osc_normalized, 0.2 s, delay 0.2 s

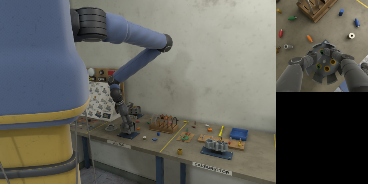R 519 -390 73, 12 -32 -94, -99 -8 -10, 60, tips 0 -14 177, 15 12 178, -15 126 155. Base. Camera -858 -369 632, 97 -7 -22, -8 -100 -4

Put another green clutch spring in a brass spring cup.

[0.000, 0.000, 0.000, 0.000, 0.000, 0.000, 0.40, 0.000, 0.000, 0.000, 0.000, 0.000, 0.000, 0.000, 0.000, 0.000, 0.000, 0.000, 0.000]
